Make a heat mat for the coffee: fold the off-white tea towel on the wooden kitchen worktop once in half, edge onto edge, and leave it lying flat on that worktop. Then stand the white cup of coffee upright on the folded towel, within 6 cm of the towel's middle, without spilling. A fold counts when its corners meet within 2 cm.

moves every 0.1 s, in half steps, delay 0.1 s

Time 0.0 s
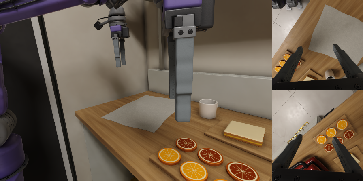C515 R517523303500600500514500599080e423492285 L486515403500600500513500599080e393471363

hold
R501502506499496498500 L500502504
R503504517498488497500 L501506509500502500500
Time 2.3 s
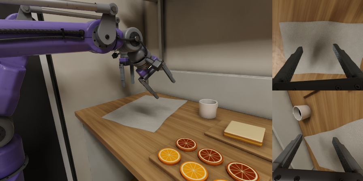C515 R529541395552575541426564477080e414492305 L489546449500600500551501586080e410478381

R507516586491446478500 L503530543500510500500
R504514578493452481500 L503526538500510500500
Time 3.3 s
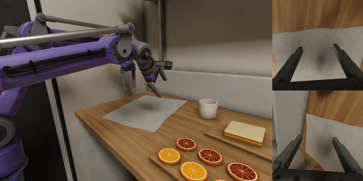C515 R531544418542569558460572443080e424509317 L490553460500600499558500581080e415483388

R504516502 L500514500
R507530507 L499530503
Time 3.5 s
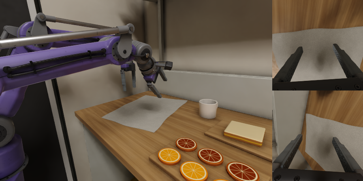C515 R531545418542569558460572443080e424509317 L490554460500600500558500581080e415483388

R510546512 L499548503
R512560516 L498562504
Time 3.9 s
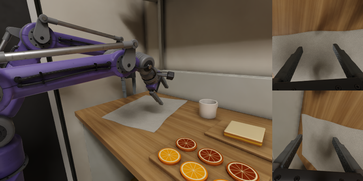C515 R533557421542569558460572443080e425513319 L489566460500600500558500581080e416483389

R513560513 L499558503
R507546507 L498544501
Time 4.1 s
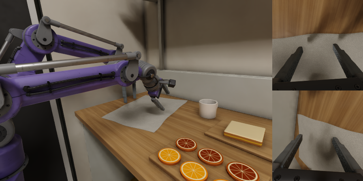C515 R535564422542569558460572443080e427518320 L489573461500600500558500581080e417485390

R502532503 L498530501
R501518502 L498518501
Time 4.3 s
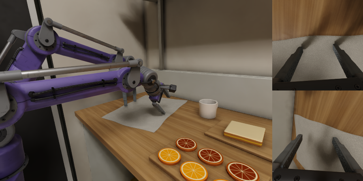C515 R536569423542569558460572443080e428521321 L489577461500600500558500581080e418486391

R501512502 L500510500
L500510500
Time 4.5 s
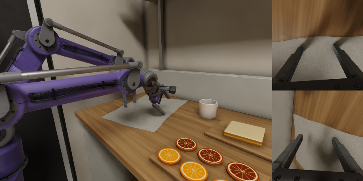C515 R536569423542569558460572444078e428521322 L489578461500600500558500581080e419486392

hold
hold
R492512495496504505500 L496508498500504500500
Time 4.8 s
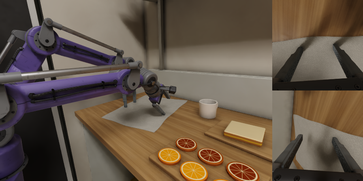C515 R536569423542569558460572444078e428521322 L489578461500600500558500581080e419486392

R483512487489508509500 L490506495501508502500
R470514479482510513500 L480506491501512502500
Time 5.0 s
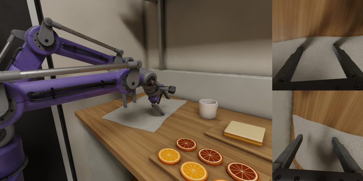C515 R534569422542571556457570443078e428520322 L488578460500600500560500580080e418486391

R460516471478514518500 L475506487500516500500
R454518465476518522500 L472506485500516500500
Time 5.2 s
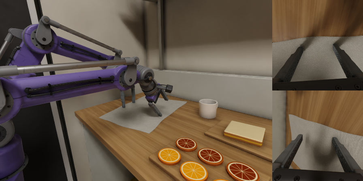C515 R531570419540577549451564440078e427518322 L486578459500600500564500577080e417485390

R453518463476518522500 L472506482500516500500
R453520463476516522500 L473506484500518500500
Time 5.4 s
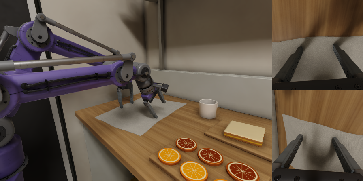C515 R526571415537584540442554439079e425516322 L483578457500600500568500573080e415483388

R454520460478516521500 L475506483500518500500
R454520460479518523500 L474506481500516500500
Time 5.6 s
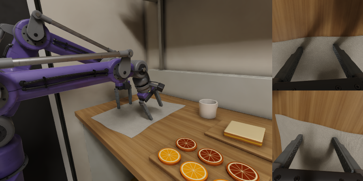C515 R521573411532590530435544438079e424515323 L480578455500600500573500568080e413481386

R454520460480518524500 L476506480500516500500
R453520459480518524500 L476506480500518500500
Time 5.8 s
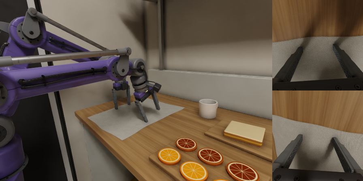C515 R515574407525594521427533440079e423515323 L477578453500600500577500564080e411480385

R453520459480516524500 L477506479500518500500
R453520459483516525500 L476506477500516500500
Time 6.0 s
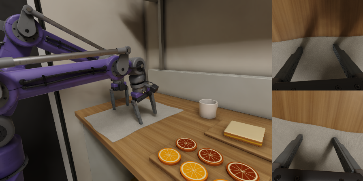C515 R510576402517598513421522443079e423515324 L475578451500600500581500559080e409478383

R454520460484516524500 L479506478500516500500
R463516467487514520500 L484506482500514500500
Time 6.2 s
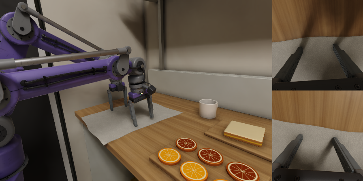C515 R506577399511599507417513445079e423516324 L473578449500600500583500555080e407477381

R473514477492510514500 L489506486500510500500
R488510489 L493506493
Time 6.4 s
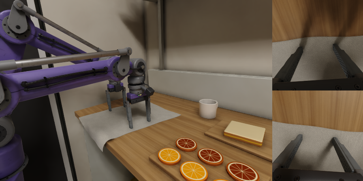C515 R501578395501600501413502450079e424516324 L471578447500600500587500550080e406476379

R497506495498502501500
hold
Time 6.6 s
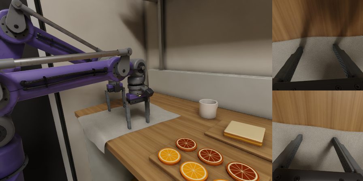C515 R500578394500600501413500451080e424516324 L470578446500600500587500549080e405476378

hold
hold
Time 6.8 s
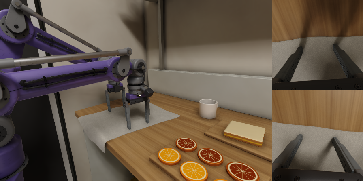C515 R500578394500600500413500451080e423516323 L470578446500600500587500549080e405476378

hold
hold
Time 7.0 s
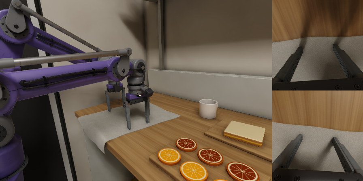C515 R500578394500600500413500451080e423515323 L470578446500600500587500549080e405476378

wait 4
R500506500500500500490 L500506500500500500490
R500506500500500500490 L500506500500500500490
R502506499498500501490 L500506500500500500490
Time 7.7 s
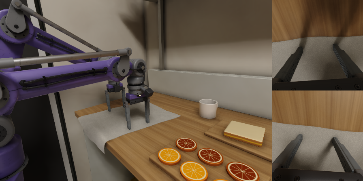C515 R500578394500600500413500451079e423515323 L470578446500600500587500549080e405476378

R503506501500500500490 L501506502500500500490
R503506501500500500490 L501506502500500500490
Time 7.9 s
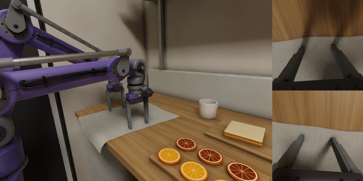C515 R500578394500600500413500451070e423516324 L470578446500600500587500549070e405476378

R503506501500500500490 L501506502500500500490
R503506501500500500490 L501506502500500500490
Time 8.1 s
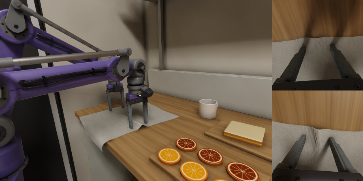C515 R500578394500600500413500451060e423515323 L470578446500600500587500549061e405476378

R501506502498500501490 L501506502500500500490
R501506502498500501490 L501506502500500500490
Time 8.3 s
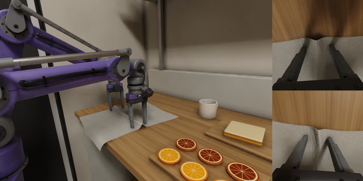C515 R500578394500600501413500451051e423515323 L470578446500600500587500549060e405476378

R501506502500500500490 L501506502500500500490
R502506499500500500490 L501506502500500500490
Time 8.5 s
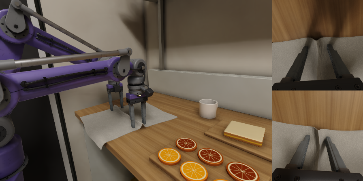C515 R500578394500600500413500451041e424516324 L470578446500600500587500549051e405476378

R502506499500500500490 L500506500500500500490
R502506499500500500490 L501506502500500500490
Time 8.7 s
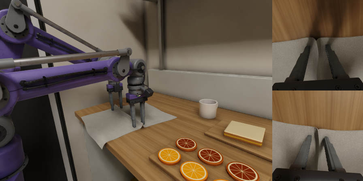C515 R500578394500600500413500451031e423516324 L470578446500600500587500549041e405476378

R503506501500500500490 L501506502500500500490
R503506501498500501490 L501506502500500500490
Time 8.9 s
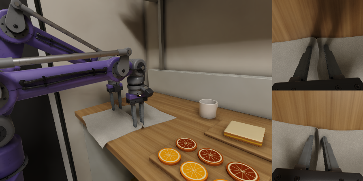C515 R500578394500600501413500451022e423515323 L470578446500600500587500548031e405475378

R501506502498500501491 L501506502500500500490
R501506502500500500493 L501506502500500500490
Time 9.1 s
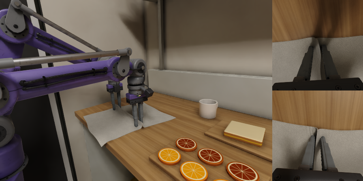C515 R500578394500600500413500451013e424516324 L470578446500600500587500548022e405475378

R503506501500500500495 L501506502500500500492
L501506502500500500494
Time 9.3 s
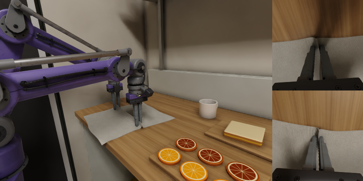C515 R500578394500600500413500451004e423516324 L470578446500600500587500548013e405476378

hold
R503506501
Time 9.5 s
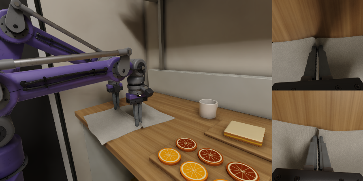C515 R500578394499600500413500451003e424516324 L470578446500600500587500548005e405475378

hold
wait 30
R506494501502502496500 L504494502501500497500
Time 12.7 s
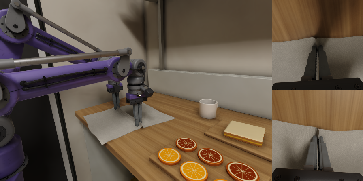C515 R500578394500600500413500451003e424516324 L470578446500600500587500548005e405475378

R509478504503502493500 L508478505503500493500
R510454505506500487500 L509452506507500489495
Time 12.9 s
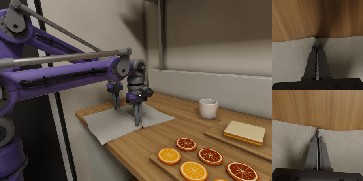C515 R500578394501600501413501451003e423515323 L470578446501600500587499548004e405475378

R514430508510500482500 L514430508510500482500
R522412512513500475500 L522414512513500475500
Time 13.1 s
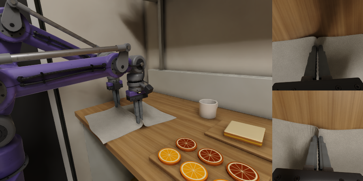C515 R502573395505600503413506451003e422512322 L472573447505600503587494548004e402474375

R532404518517500470500 L532404518517500470500
R540400522519500467500 L540400522519500467500
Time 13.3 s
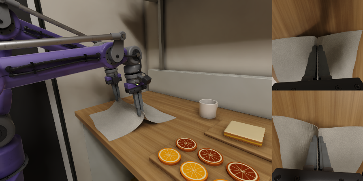C515 R504564396514599507414516452003e420507320 L474564448514599507586484548003e398472371

R544400524520500464500 L544400524520500464500
R548402527522500463500 L548402527522500463500
